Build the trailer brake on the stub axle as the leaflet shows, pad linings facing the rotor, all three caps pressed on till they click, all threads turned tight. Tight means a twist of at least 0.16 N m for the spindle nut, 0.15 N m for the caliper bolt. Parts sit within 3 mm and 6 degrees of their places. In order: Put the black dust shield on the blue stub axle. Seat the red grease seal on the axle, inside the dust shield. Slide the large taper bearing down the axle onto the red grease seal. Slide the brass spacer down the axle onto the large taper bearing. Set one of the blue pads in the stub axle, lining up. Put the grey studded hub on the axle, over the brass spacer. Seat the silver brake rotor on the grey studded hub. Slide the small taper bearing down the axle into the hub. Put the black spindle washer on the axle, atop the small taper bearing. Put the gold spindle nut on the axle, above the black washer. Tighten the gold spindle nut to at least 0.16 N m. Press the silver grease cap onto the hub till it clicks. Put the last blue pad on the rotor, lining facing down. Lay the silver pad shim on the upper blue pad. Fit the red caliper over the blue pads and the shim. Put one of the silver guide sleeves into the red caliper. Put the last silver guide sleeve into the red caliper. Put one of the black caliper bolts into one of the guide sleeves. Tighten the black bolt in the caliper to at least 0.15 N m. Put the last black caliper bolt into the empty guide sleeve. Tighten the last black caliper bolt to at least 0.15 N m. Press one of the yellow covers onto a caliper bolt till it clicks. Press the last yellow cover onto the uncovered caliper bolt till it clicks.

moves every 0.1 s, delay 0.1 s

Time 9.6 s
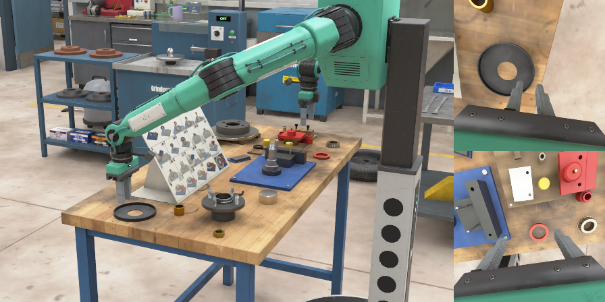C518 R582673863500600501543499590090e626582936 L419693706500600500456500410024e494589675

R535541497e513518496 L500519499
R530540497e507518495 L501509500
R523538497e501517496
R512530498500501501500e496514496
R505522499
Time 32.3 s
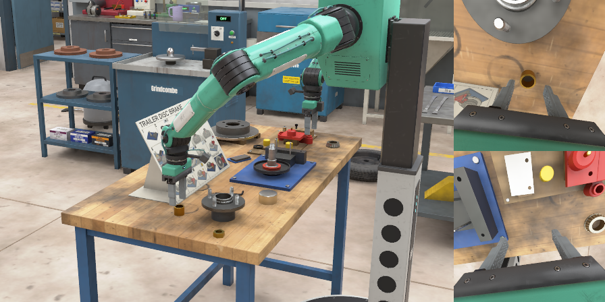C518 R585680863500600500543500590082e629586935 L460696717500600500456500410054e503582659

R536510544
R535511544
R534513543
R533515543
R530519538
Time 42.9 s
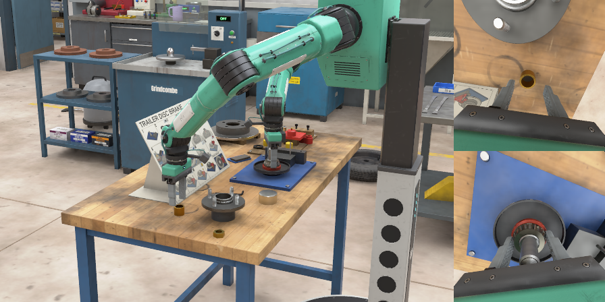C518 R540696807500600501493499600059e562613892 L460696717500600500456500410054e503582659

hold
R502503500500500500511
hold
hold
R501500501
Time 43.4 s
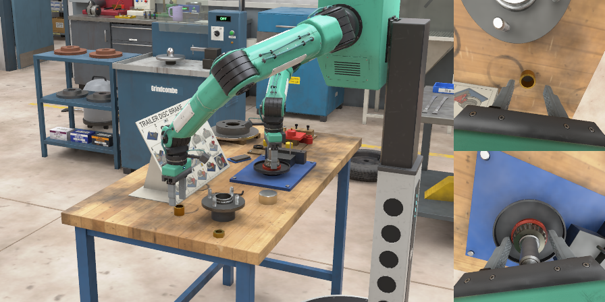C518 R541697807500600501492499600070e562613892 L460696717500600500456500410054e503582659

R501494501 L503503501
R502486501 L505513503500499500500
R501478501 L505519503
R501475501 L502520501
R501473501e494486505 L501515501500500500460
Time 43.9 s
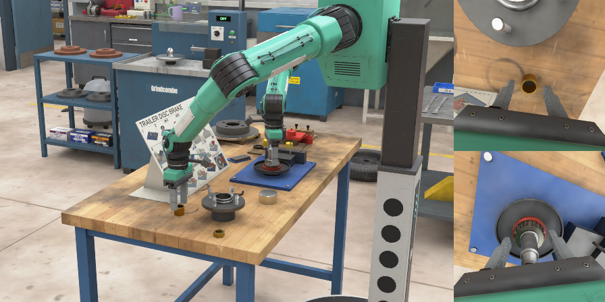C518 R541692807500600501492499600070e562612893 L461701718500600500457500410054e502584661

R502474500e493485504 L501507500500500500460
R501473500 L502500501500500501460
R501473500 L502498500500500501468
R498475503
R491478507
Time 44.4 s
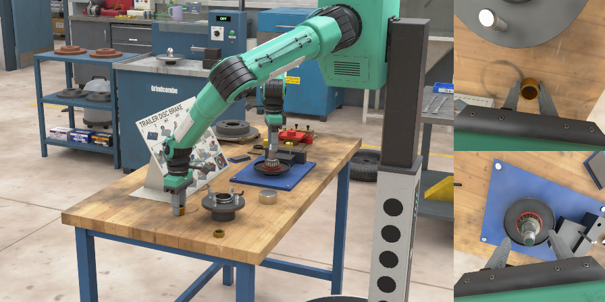C518 R540678807499600501492499600070e559605895 L461705718500600500457500410032e501587663

R480488513
R467501519
R461511525e502492508
R461516530e503493509
R467517535e507496511
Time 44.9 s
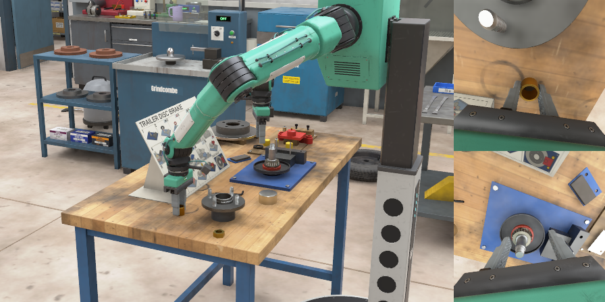C518 R528675815500600501492499600070e559599899 L461705718500600500457500410032e501587663

R474519540e511498513
R479519544
R485519546
R489518547
R493517546
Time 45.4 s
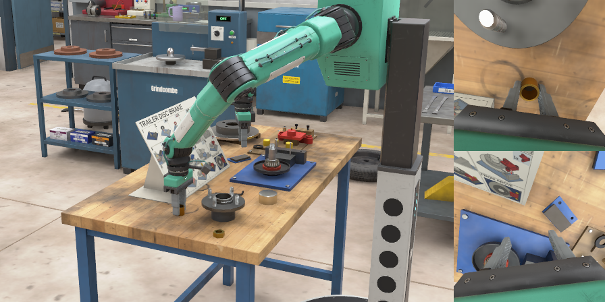C518 R514685836500600501492499600070e565598906 L461705718500600500457500410032e502587663

R495514540
R497510531e510496510
R499505519
hold
hold
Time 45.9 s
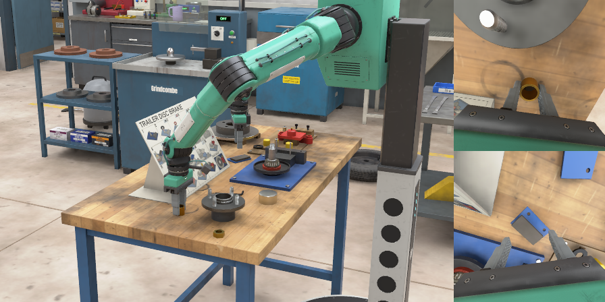C518 R511691855500600501492499600070e572597912 L461705718500600500457500410032e502587663

R501499500
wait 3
L501498501
hold
L502498501
hold
hold
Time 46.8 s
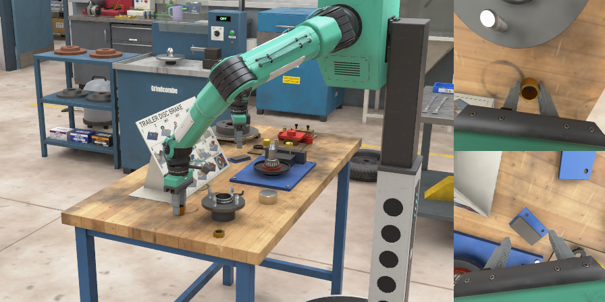C518 R511691855500600501492499600070e572597913 L461705718500600500457500410032e502587663

L503489503
L506479507
L515473517499500500500
L526473528
L533476536e495495504
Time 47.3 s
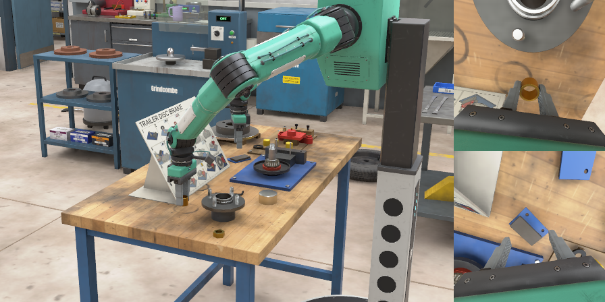C518 R511691855500600501492499600070e572597913 L465697723499600500457500410032e502584661

L535479538e492498509
L536482539
L536483540
L536484540
R502499500 L536484541
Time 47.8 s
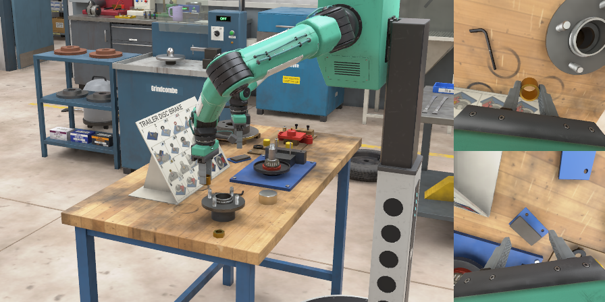C518 R511691855500600501492499600070e572597912 L484687742499600500457499410032e500583664

L537484541e484507525
L537484540
L536484541500501500500
L536485540
L537485540e484512539
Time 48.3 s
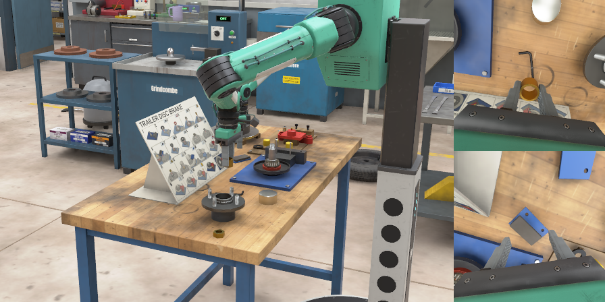C518 R511691855500600501492499600070e572597913 L502679763500600500457500410032e492588677

L537484541e484511543
L537484541e486512546
L537484541500500499500e489514549
L537485540e491513551
L538486540e493512554
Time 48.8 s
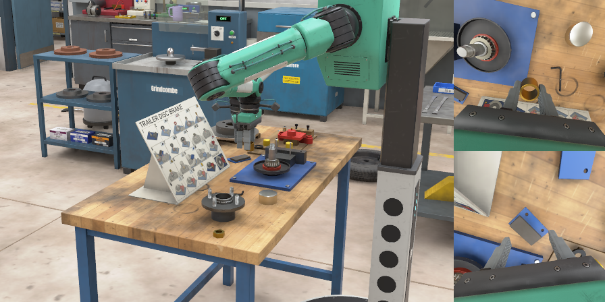C518 R511692855500600501492499600070e572597913 L521671784500600499457500410032e485595699

L537487540
L537489539
L532496535
L525503527
L515510515
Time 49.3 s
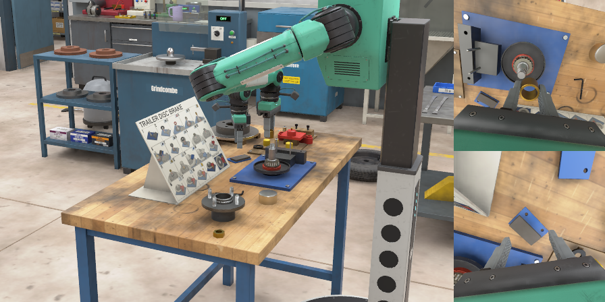C518 R511692855500600501492499600070e572597913 L539667803500600499457500410032e485602728

L506514504
L501510499
hold
L501500499
hold
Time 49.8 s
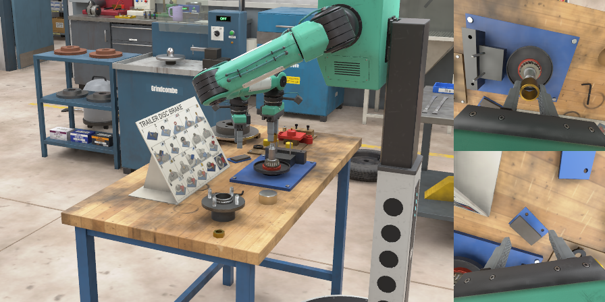C518 R511691855500600501492499600070e572597913 L541671806501600500457500410032e487606732

hold
hold
L500499498
hold
L500500498
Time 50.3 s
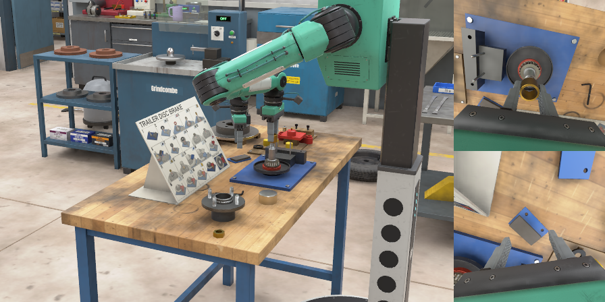C518 R511692855500600501492499600070e572597913 L541672806501600500457500410032e487607732

hold
L501499499
hold
L501502499
L501509499501500501500
L501513499502503501500e501501500
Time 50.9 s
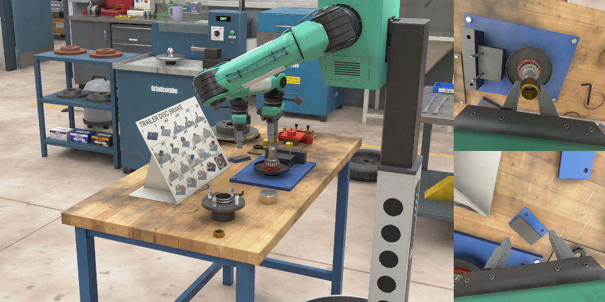C518 R511691855500600501492499600070e572597913 L541673806500600500457500410032e487607732

L501511499501508501500e499498502
L501506500500513501500
L501504500500516500500
L501503500501517500500
L501503499500517500500
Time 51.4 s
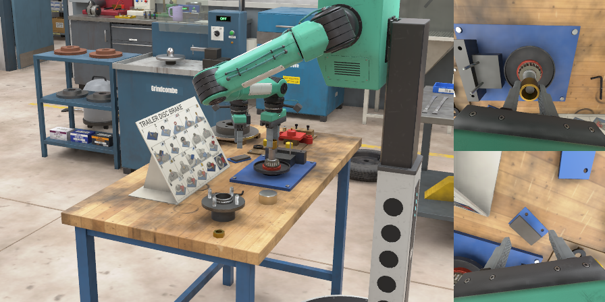C518 R511691855500600501492499600070e572597913 L541677806500600501440501420032e487606733

L501502499500513500500
L501501499500507500500
L501500499
hold
hold
L501507499500506499500
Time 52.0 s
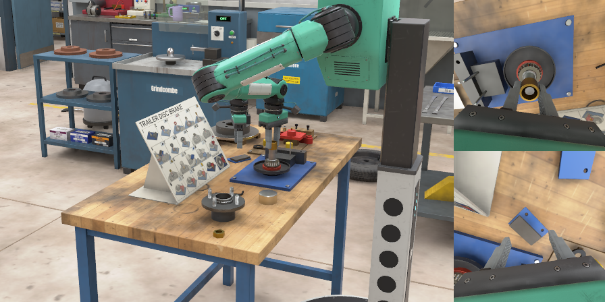C518 R511692855500600501492499600070e572597913 L541678806499600501428500431032e487605734

L501514499500512499500e500498503
L502518499500516500500
L502516499500517500500
L502514499500516500500
L502511499500514500500
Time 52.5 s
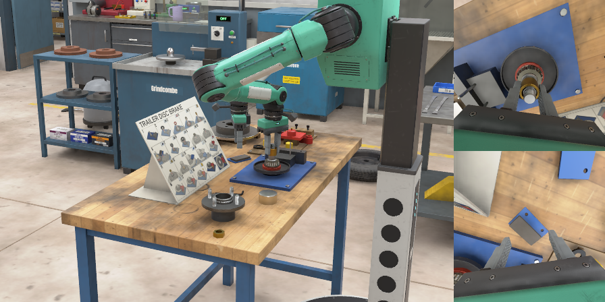C518 R511692855500600501492499600070e572597913 L541685806500600501415500447032e487605736

L502506499500509500500
hold
hold
L502499499500500500515
hold
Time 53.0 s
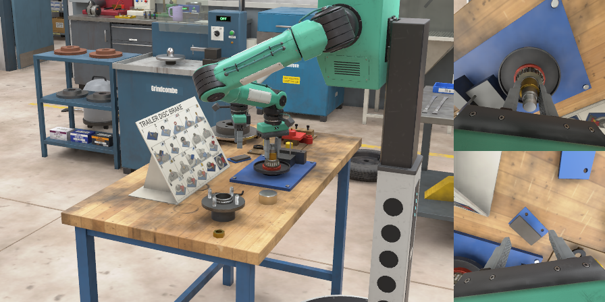C518 R511692855500600501492499600070e572597913 L541688806500600501409500459032e487605737

hold
hold
R500500499500498500534 L500498499
R500501499500488500500 L500490499
R501502499500476500500 L501480500
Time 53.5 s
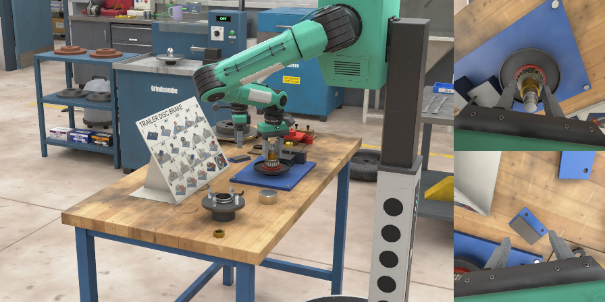C518 R511692855500600501491499600076e572597912 L542688805500600501409500459047e487604737

R501502499500470501500 L501474500e493485501
R501503499500468501500 L501472499e492483500
R501503499500467500500 L500472497e492483496
R501503499500467500500 L497473491500498500500e493484490
R500503499500467500500 L489479476500495500500e492484472
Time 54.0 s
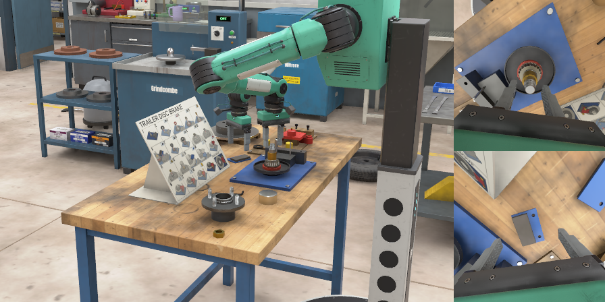C518 R511693855499600500443499582104e570595912 L542676805500600501409500459047e484598737

R501504499500467500500 L481487461500493500515e493486452
R501503498500467501500 L477493450500492500500e496485440
R501502498500468501500 L476496447500492500500e500484435
R501502499500467501500 L476499446500492500500e506484433
R501503500500467500500 L476501447499492500500e511485433
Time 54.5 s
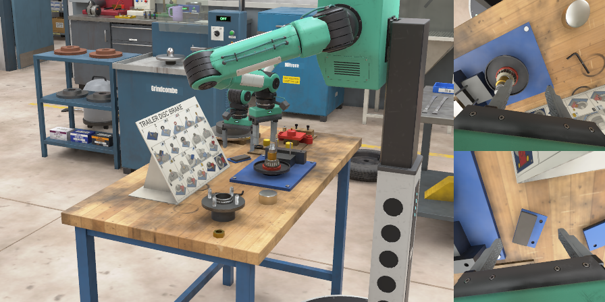C518 R511695855499600500407499536104e568592911 L532669786500600502414501448062e481590712

R501504500500467500500 L475500447499492500500e516482433
R501504500500468500500 L476500447499491500500e521482435
R501503500500468501500 L476501447500491500500e526480437
R501503500500467501500 L476501447500491500500
R502503500500469500500 L476500448499492501500
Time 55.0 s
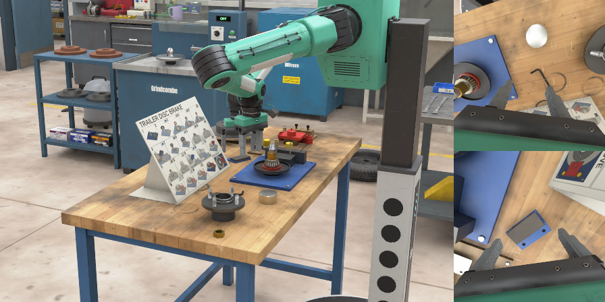C518 R511698855499600499403499477104e565590910 L518669759500600501424501436062e490581677

R502502500500472500500e493496495 L477501448499492501500
R501501500500483501500 L477502448499492500500
R501500500500494501500 L477502448500491500500
L477503449500491500500
L478506450499492500500
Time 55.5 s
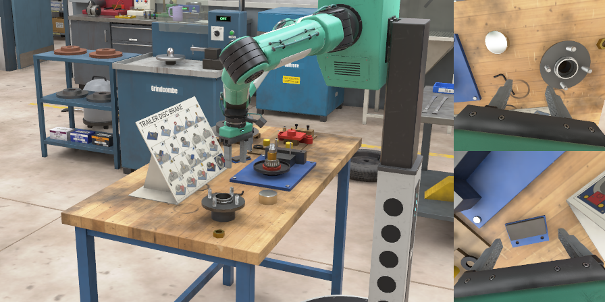C518 R511699854499600499419499442104e563589909 L505671731500600501434501425062e511572649

R501499501 L480512456499493500500
L484517466500493501500
L491519481
L498517494
L501510500
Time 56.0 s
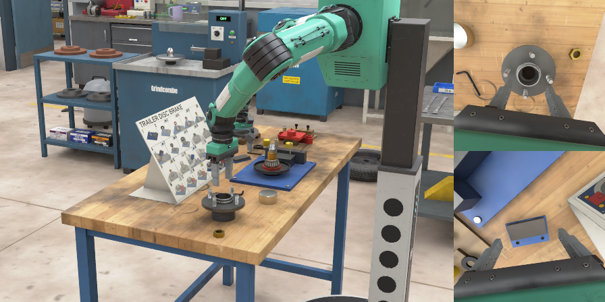C518 R511699854499600499419499442104e563589909 L495678711500600501444501417062e522569641

hold
hold
hold
hold
L501499501
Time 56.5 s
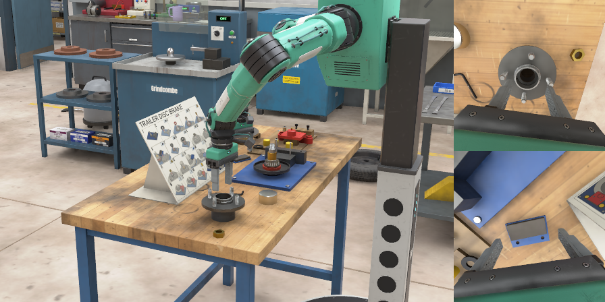C518 R511699854499600499419499442104e563589909 L495681711499600501444500417062e521570641

L501499502
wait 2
L502499501
hold
R501500501
R502507501501498500500
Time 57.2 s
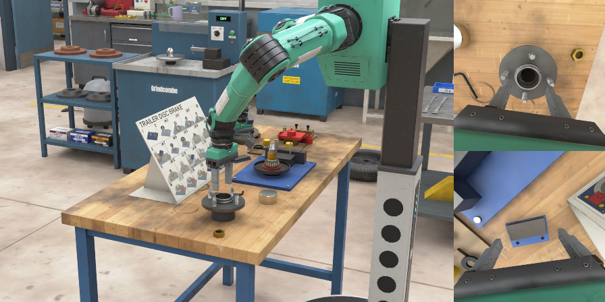C518 R511699854499600499419499442104e563589909 L495681712499600501444500417062e520570642

R503514501502496499500
R503517501
R502514501
R502508501500499501500
hold
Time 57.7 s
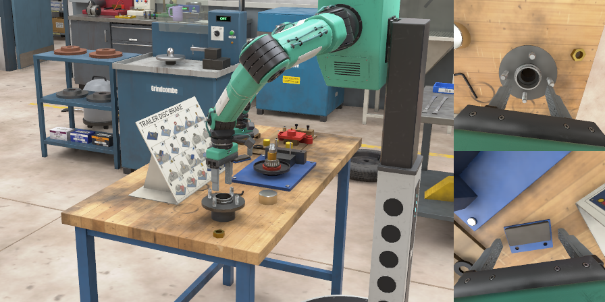C518 R512705855501600501421501439104e562592906 L495681712499600501444500417062e520570642

R501500500
R501499500500500500460
R501499500500500500460
R501499500500500500460
R501499500500501500460
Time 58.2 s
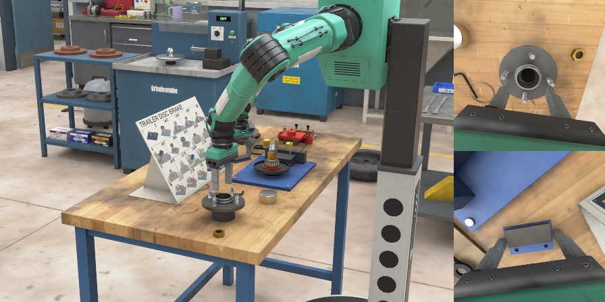C518 R512706855500600501421501438084e563593906 L495681712499600501444500417062e520570642

R501499500500501500490
R501499500500500500490
R501499501500499500490
hold
hold
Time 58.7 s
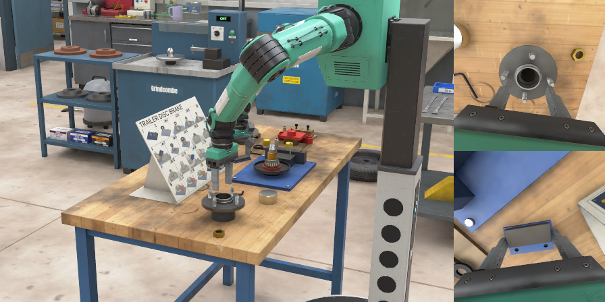C518 R512706855500600501421501438084e562593906 L495681712499600501444500417062e520570642

hold
hold
R503489500500503500500
R505478499500507500500
R510465495500514500500
R517457491500520500500e506478514
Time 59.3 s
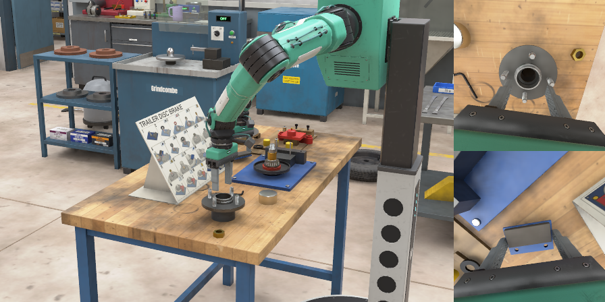C518 R513700855500600501417501444084e563591908 L495681712499600501444500417062e520570642

R523453488500524500500e508477515 Le496498503
R527453486500525500500e510478515
R531456484500525499500
R533458483500526499500
R537464480500526499500
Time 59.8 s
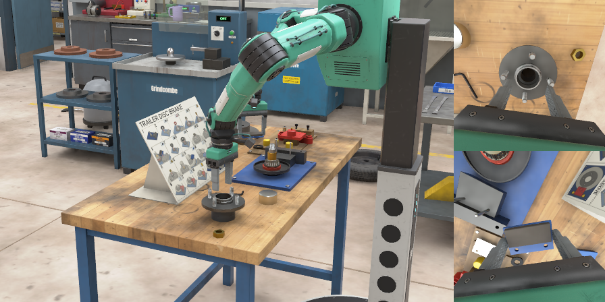C518 R525677847500600501401500485084e568580915 L495681712499600501444500417062e520569642

R541473478500526500500
R546487475499526500500
R547499475499525500500e502518496
R539512479500523499500
R529519484500519499500
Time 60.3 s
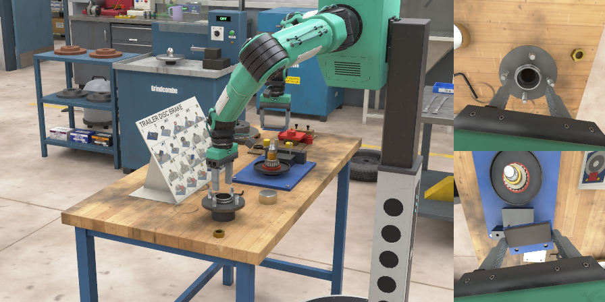C518 R547669834500600501405500530084e572583918 L495681712499600501444500417062e520569642

R516521491499512499500
R507518497
R502510501
hold
hold
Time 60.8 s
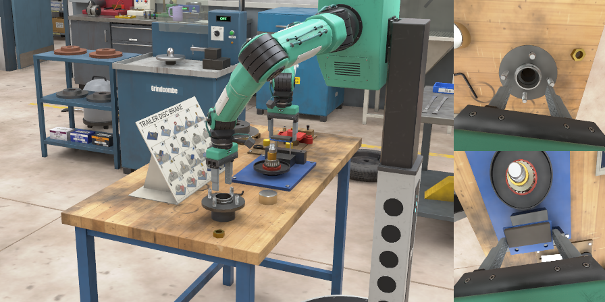C518 R552678831501600500410501544084e573592915 L495681712499600501444500417062e520569642

hold
R500504500501499501500
R499508500501499502500
R500510500
R501508500
hold
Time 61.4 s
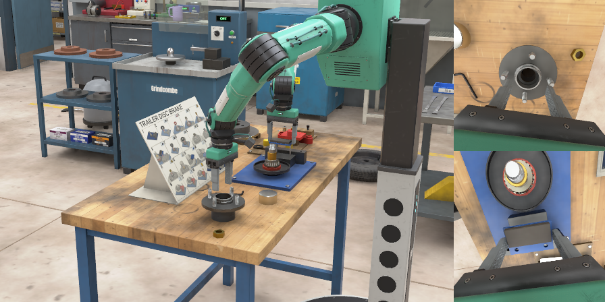C518 R552682831500600501410499543084e573594914 L495681712499600501444500417062e520569642

hold
R501499501
hold
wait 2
R502507500
R502515500
